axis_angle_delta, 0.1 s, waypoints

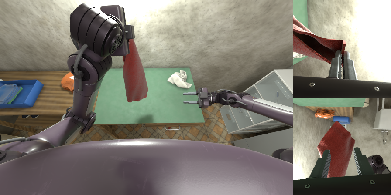R 451 -239 273, 14 96 -25, -98 11 -14, 42. L 504 69 636, 86 -9 -50, 50 5 86, 3. Base. Head 0 60. Camera 122 -3 854, 50 0 -87, 0 -100 0

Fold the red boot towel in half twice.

right position: 0.0 0.1 0.1
left position: 0.0 0.0 0.0; rotation: -0.60 -0.08 -0.80 0.4; gripper: 0.0
base: 0.0 0.0 0.0
head: 0.9 -0.4
